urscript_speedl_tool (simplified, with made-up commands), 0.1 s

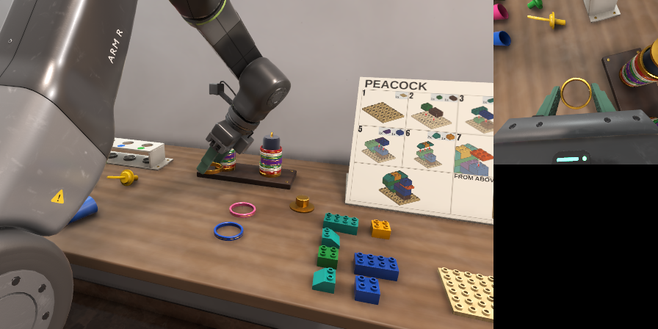R -77 265 707, -52 82 25, 45 1 89, 54. Base. Camera 344, 1 35 94, 100 -2 0

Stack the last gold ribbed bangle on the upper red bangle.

speedl(in_tool([0.077, 0.086, -0.188, 0.00, 0.00, 0.00]), a=5)
rq_move(140)
set_base([0.000, 0.000, 0.00])
